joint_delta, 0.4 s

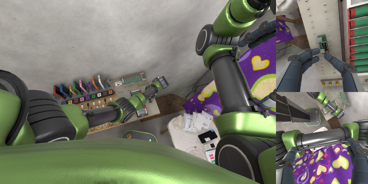R joints -3 76 130 -2 114 2, 271 -208 1622, 0 0 -100, 100 0 0, 126, tips 0 -75 146, 12 74 147, -12 74 147. L joints -37 24 52 -25 -103 -43, 479 -32 898, 1 -7 -100, -16 98 -7, 11, tips 0 14 145, 12 -14 147, -12 -14 146. Torso joints 832. Base. Head 10 66. Camera 93 9 1814, 40 7 -91, 17 -99 0

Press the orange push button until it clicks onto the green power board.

R501498497501504499500 L501504470502524509501t500501501i500500500m500501500 B500500500 E500500
